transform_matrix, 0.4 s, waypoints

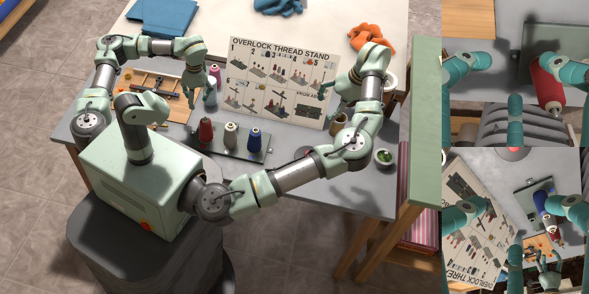R 569 -312 304, -5 29 -96, -78 59 22, 67, tips 0 -41 147, 36 21 147, -36 21 147. L 474 166 141, -8 -1 -100, 77 -64 -6, 55, tips 0 35 147, 31 -18 147, -31 -18 147. Base. Camera -373 -507 1321, 49 32 -81, 54 -84 -1
right matrix: -0.627 -0.778 -0.046 0.569 -0.753 0.589 0.293 -0.312 -0.201 0.218 -0.955 0.304; gripper: 0.067; thumb: 0.000 -0.041 0.147; index: 0.036 0.021 0.147; middle: -0.036 0.021 0.147
left matrix: 0.633 0.770 -0.081 0.474 0.772 -0.636 -0.010 0.166 -0.060 -0.056 -0.997 0.141; gripper: 0.055; thumb: 0.000 0.035 0.147; index: 0.031 -0.018 0.147; middle: -0.031 -0.018 0.147
base: 0.000 0.000 0.000

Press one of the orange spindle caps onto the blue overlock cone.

right matrix: -0.627 -0.778 -0.046 0.568 -0.753 0.589 0.293 -0.311 -0.201 0.218 -0.955 0.304
left matrix: 0.639 0.769 0.002 0.469 0.769 -0.639 0.004 0.328 0.004 0.000 -1.000 0.066; thumb: 0.000 0.036 0.147; middle: -0.031 -0.018 0.146
